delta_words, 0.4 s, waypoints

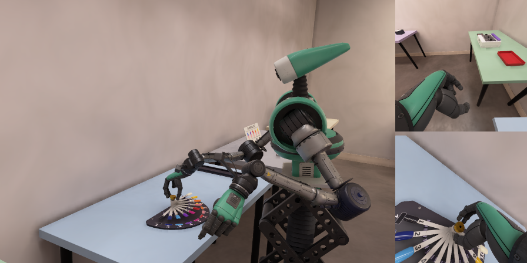R -87 599 1445, -1 100 0, -83 -1 56, 33, tips 13 22 124, 24 70 125, 5 70 125, -10 42 58, -22 40 53. L 36 457 867, -52 84 13, 22 -2 98, 21, tips 15 -22 124, 15 -72 125, 7 -44 74, -9 -40 66, -21 -39 60. Base. Camera 677, 1 20 98, 100 -4 0

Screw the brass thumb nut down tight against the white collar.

R left 1 down 2 away 1 ccw 29 tipright 1 open 1t501500500i500501500m501501499r500498508l501499506 L right 0 open 1t500500500m500500500r500500500l500500500 B500500500
